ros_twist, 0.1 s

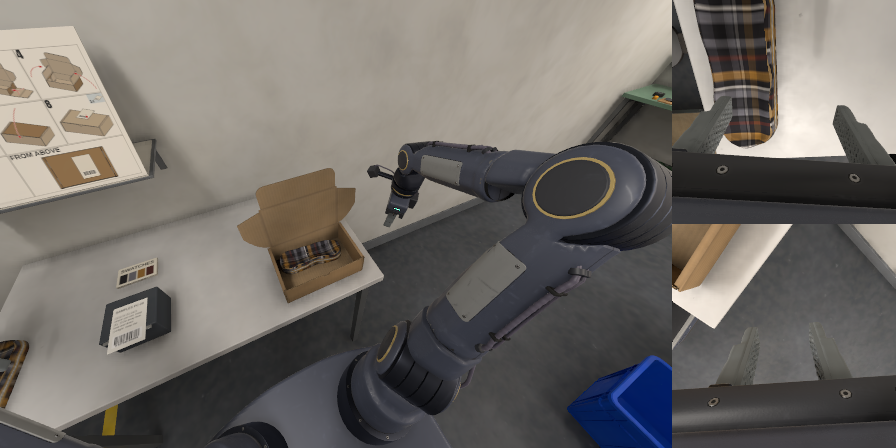R 405 -395 163, 18 1 -98, 69 -71 12, 43. L 460 598 103, 1 -1 -100, -14 -99 1, 90. Base. Camera 43 -35 665, 60 -30 -74, -45 -90 0

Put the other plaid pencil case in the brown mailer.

right_twist: {linear: {x: 0.001, y: 0.003, z: 0.001}, angular: {x: 0.00, y: 0.00, z: 0.00}}
right_gripper: {position: 0.043}
left_twist: {linear: {x: 0.025, y: 0.113, z: -0.030}, angular: {x: 0.04, y: 0.03, z: 0.20}}
left_gripper: {position: 0.090}
cmd_vel: {linear: {x: 0.000, y: 0.000}, angular: {z: 0.00}}
